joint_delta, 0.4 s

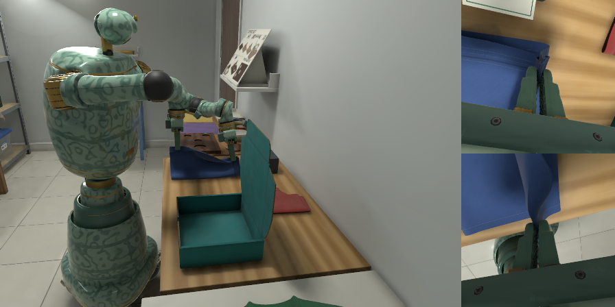R joints 110 5 -105 112 -116 95 -124, 359 18 130, 3 -8 -100, 37 -93 9, 4. L joints 67 23 -60 91 85 -105 109, 580 85 80, 26 -17 -95, 32 -91 25, 6. Torso joints 258. Base. Camera 780 -1086 572, -16 91 -37, 98 19 4

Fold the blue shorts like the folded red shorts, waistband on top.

R470396501431480511534496 L459557524551491544464501
